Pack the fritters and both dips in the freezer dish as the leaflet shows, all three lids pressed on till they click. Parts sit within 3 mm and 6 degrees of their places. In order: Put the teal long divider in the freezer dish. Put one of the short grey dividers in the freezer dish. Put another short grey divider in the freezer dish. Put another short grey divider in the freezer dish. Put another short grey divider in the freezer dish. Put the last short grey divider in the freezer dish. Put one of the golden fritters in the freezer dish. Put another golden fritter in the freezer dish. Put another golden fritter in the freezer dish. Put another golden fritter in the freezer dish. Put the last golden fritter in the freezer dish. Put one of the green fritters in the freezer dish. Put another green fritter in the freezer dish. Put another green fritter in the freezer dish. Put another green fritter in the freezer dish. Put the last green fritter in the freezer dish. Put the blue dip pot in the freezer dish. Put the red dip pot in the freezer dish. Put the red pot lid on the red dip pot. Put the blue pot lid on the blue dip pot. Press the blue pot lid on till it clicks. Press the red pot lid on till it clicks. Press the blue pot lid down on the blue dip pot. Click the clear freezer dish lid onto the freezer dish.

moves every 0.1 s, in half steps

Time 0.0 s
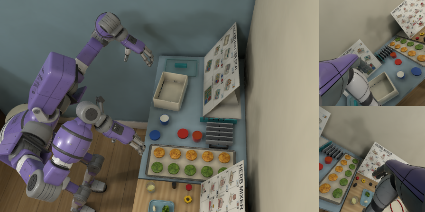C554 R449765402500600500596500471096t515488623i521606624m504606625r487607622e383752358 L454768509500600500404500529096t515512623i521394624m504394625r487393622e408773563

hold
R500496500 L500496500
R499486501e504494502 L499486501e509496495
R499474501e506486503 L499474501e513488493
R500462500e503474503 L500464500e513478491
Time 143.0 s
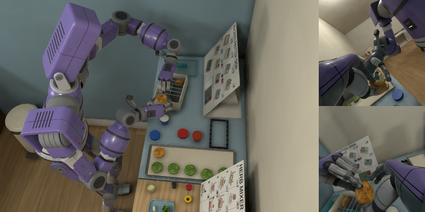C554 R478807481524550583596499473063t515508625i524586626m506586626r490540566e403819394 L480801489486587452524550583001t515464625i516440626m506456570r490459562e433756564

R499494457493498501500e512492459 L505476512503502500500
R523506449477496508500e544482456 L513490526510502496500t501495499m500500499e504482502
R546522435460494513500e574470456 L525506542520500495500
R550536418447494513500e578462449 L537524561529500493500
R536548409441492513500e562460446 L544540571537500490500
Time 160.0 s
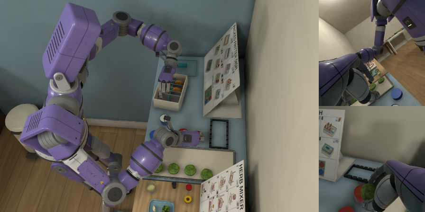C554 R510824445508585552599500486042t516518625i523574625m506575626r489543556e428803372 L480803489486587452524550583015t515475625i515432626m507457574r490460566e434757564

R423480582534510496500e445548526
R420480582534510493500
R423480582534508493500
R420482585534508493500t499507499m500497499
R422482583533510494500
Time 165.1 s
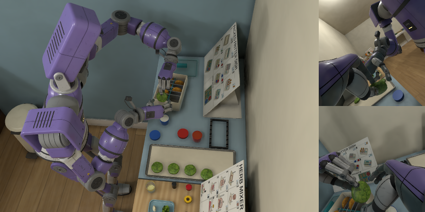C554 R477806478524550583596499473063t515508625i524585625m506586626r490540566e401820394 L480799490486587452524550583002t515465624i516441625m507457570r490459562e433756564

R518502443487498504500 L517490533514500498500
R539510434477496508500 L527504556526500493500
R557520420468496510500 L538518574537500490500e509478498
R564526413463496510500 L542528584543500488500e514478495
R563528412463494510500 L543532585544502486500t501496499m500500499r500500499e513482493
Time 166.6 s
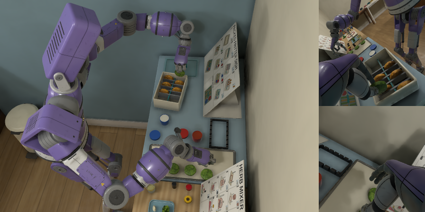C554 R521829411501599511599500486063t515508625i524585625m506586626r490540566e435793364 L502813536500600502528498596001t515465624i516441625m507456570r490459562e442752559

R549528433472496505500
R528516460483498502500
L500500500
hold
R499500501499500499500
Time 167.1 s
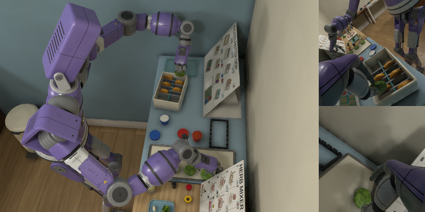C554 R526832403500600501599500487063t515508625i524585625m506586626r490540566e438790365 L502814536500600502528498596001t515465624i516441625m507456570r490459562e442752559

hold
hold
R501506501500486500500 L503518503496504501500
R501514501500472500500 L504536507493508501500
R501520501500464500500 L504546507
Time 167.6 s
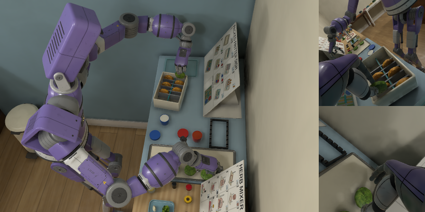C554 R526834404500600500600500497063t515508625i524585625m506586626r490540566e438790364 L502817536499600499530501595001t515465624i516441625m507456570r490459562e444754557

R500520503500462500500 L503542506499502501500
R499522501500466500500 L501534504
R500526500501472499500 L501524501
R500530500501484499500 L500512500
R499532501500492500500 Lt501497499i500502499
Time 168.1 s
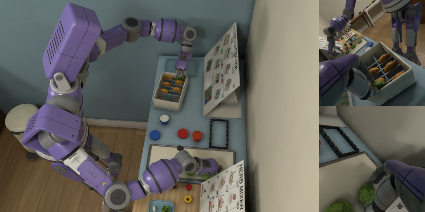C554 R526841404500600500597500524063t515508625i524585625m506586626r490540566e437789362 L503825537499600498531502595001t515465624i516441625m507456570r490459562e446758554

R499520501 Lt500499500i500501500
Lt500501500i500499500
Lt500502500i500499500
Lt500502500i500498500
Lt500502500
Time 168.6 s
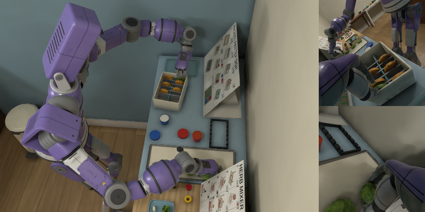C554 R526843404500600500597500524063t515508625i524585625m506586626r490540566e436790363 L503825537499600498531502595004t515467624i516439625m507456570r490459562e446758554

Rt500502500i500497500m500497500 Lt500502500m500500501r500500501
Rt500504500i500495500m500495500 Lm500500502r500501503
Rt500504500i500495500m500495500 Lr500501503
Rt500504500i500495500m500495500 Lm500500502r500500503
Rt500504500i500495500m500495500 Lm500500502
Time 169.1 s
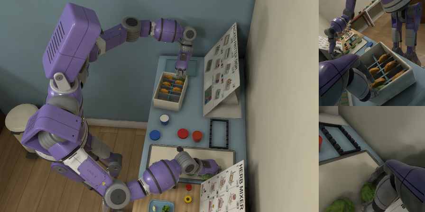C554 R526843404500600500597500524052t515512625i524579625m506580626r490540566e436790363 L503825537499600498531502595006t515469624i516438626m507457572r490460565e446758554

Rt500504500i500495500m500494500 Lm499500502r500500501
Rt500499500i500495500m500500499
Rt500503500i500499500m500499499 Lm500500501
R500502500t500508499i500499500m500497499r500500498 Li499500500
Rt501510499m500496499r500500497
Ri499497499m500495499r500500497
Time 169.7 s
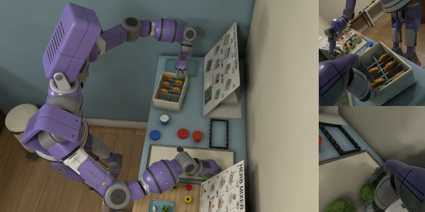C554 R526843404500600500597500524049t515514624i524576625m506578625r490540564e436790363 L503825537499600498531502595006t515469624i515438626m506457574r490460566e446758554

R500500500i499496499m500494499r500500497
Rr500500497 L500498500
Rt500508499r500500497 L500486500
L497470494t500503500i500498500e494480511
Ri500497500r500501498 L487456471491498502500t500506500i500494500e484476521
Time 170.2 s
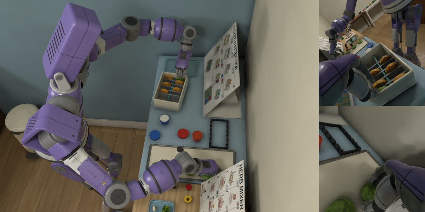C554 R526843404500600500597500524046t515515624i523575625m506576625r490540559e436790363 L503822537499600498531502595007t515469624i515437626m507457574r490460566e445757555

R500496500 L474450442483498505500
R499480501 L462452421474498507500
R495462507504502502500r500501498 L456460408471498507500
R482456530514506503500e498492489 L452468403470498509500
R464462555524512505500t499508500i500496500m500495500r500501499e489504491 L453472402468498510500
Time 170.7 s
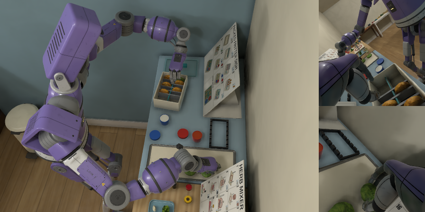C554 R525837407499600504597500522045t515516624i523574625m506576625r490542557e436789361 L493811516494598479529522593015t515474624i515432626m506457574r490460566e437755562

R449466577531516507500 L453470402468498510500
R443470585535518506500 L453472405468498510500e486506508
R441470590538518506500 L456474408470498509500e488506505
R437472591539518504500 L461478416473498509500e491508502
R438474592538520503500 L475486447483498505500
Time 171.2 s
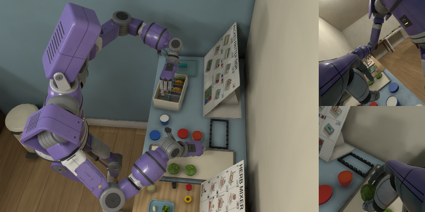C554 R510828429498594535600500507043t514516625i524573626m506575626r490542557e430796363 L481804491486588455525547585015t515474624i515432626m506457574r490460566e434756564

R438474592540520502500 L489494480
R438476592538518500500
R435478592540518499500
R435478595538518497500
R437478594537518496500
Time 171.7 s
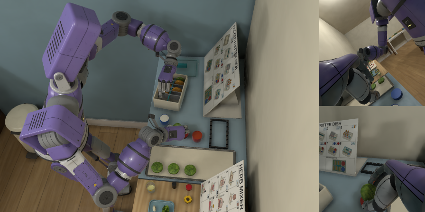C554 R496822452506579562600500491043t514517625i524573625m506575626r490542557e417810373 L480803489486587452524550583015t515474624i515432626m506457574r490460566e433757564

R435478595538520494500t501507499m500495498
R434478594538520494500e417548582
R441480584534518493500e431532567 L500500500
R450482573529514493500e446522553
R470488544517508495500e466512531
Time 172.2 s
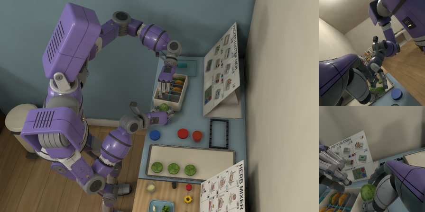C554 R479815477522553582596500473042t515517625i524573625m506574625r490542557e400820392 L480803489486587452524550583015t515474624i515432626m506457574r490460566e433757564

hold
hold
hold
hold
hold
R501488510501500499500
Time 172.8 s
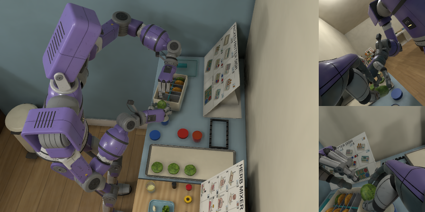C554 R478814480524550583596500472042t515517625i524573625m506574625r490542557e398821393 L480803489486587452524550583015t515474624i515432626m506457574r490460566e433757564

R501476518503500497500
R503468521
R505470517 Lt500497500i500503500
R504480510 Lt500495500i500506500
Lt500495500
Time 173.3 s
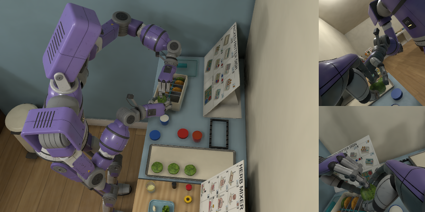C554 R479808484525549584596500472042t515517625i524573625m506574625r490542557e401820399 L480803489486587452524550583011t515472624i515434626m506457574r490460566e433757564

Lt500496500i500506500
Lt500496500i501506500
R500500500 Lt500496500i501506500
Lt500496500i501506500
Lt500498499i500504498
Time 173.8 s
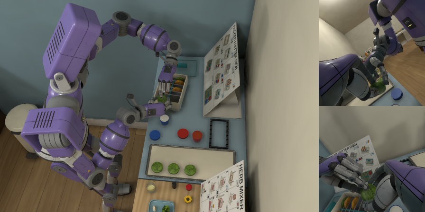C554 R479807484525549584596500472042t515517625i524573625m506574625r490542557e401821399 L480803489486587452524550583003t515467625i516441627m506457574r490460566e433757564

Lt500497499i500505498m500500498r500500498
Lm500500497r500500497
Li500503499m500500497
Lm500500497r500499498
hold
hold
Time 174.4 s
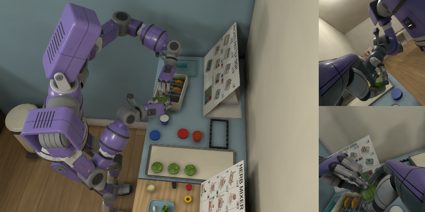C554 R479807484525549584596500472042t515517625i524573625m506574625r490542557e401821399 L480803489486587452524550583003t515468624i516442626m507456570r490459562e433757564

Rt500505499m500498499
Rt500502500i500499500m500499500
Rt500499500i500501500m500501500
Rt500499500i500502500m500501500
Rt500498500i500502500m500502500
Rt500498500i500502500m500502500
Rt500495500i500507500m500505500r500499501 Lt500496499i501504499r500500499
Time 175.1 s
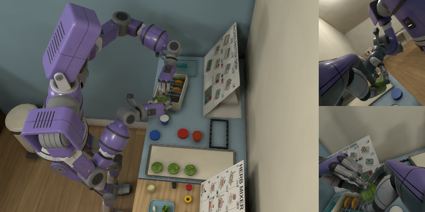C554 R479807484525549584596500472049t515513625i524576626m506578625r490542557e401821399 L480803489486587452524550583003t515467624i516442626m507456570r490459562e433757564

Rt500492500i500510500m500508500r500499505
Rt500495500r500499505
Rt500498500r500499506
Rr500499505
hold
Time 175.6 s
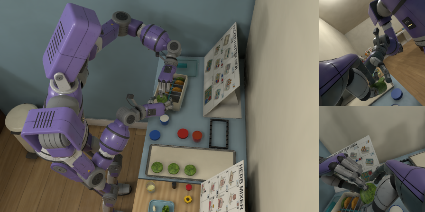C554 R479807484525549584596500472063t515508625i524585626m506585625r490540565e401821399 L480803489486587452524550583002t515467624i516442626m507456569r490459561e433757564

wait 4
R499500499 L500498500
R496498487 L501488504
R493494474e500498470 L501478507
R492492464e509494454 L504472510
R493494457496498501500 L502476517504500499500
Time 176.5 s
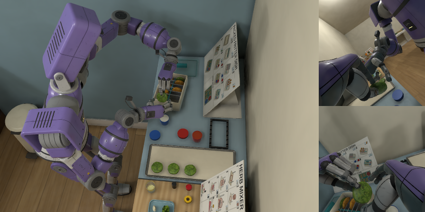C554 R478807479525549584596499472063t515508625i524585626m506585625r490540566e401820393 L480799490486587452524550583002t515467624i516442626m507456569r490459561e433755564

R511502444486496505500 L507496548520500495500
R528512430474496507500 L508514582537500490500
R540522420464494508500 L510530602547500486500
R545528410459494511500e561460430 L508538606550502486500
R548532404456494511500e559454432 L510544608549502488500
